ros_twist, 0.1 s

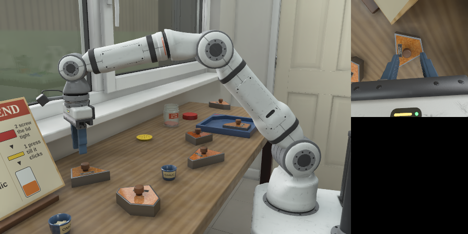R 654 213 101, 0 0 -100, 76 -65 0, 42. Base. Camera 166 983 415, 25 -93 -25, -96 -26 1

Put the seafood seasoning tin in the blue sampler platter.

twist: {linear: {x: -0.024, y: -0.006, z: -0.073}, angular: {x: 0.00, y: 0.00, z: 0.00}}
gripper: {position: 0.042}
cmd_vel: {linear: {x: 0.000, y: 0.000}, angular: {z: 0.00}}
